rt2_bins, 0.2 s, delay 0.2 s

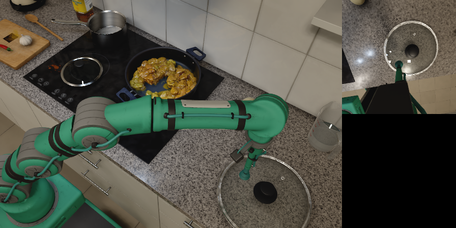R 495 -542 105, 2 -2 -100, 0 -100 2, 40. Camera 20 -612 974, 48 36 -80, 60 -80 0

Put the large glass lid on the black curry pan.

0 137 103 123 113 117 128 255
